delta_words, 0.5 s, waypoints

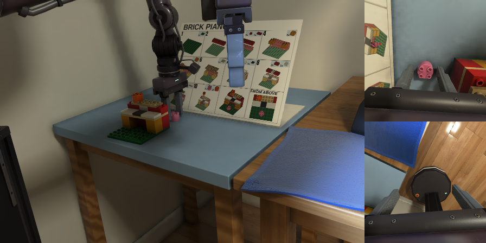R 71 121 534, 0 100 0, -11 0 -99, 110. L -59 348 1002, 0 100 0, -59 0 -80, 47. Base. Camera 1129, -3 35 94, 100 9 0

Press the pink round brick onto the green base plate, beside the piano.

R right 0 L right 0 close 47 B500500500
